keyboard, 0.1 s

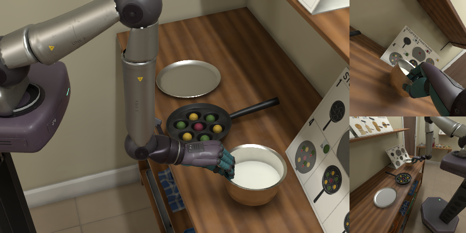R 48 1022 1062, 46 89 4, 88 -46 8, 0, tips 17 42 123, 21 55 125, 4 53 124, -12 56 121, -27 67 109. Camera 1120, -5 62 78, 100 7 0

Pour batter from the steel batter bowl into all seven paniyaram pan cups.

> r1
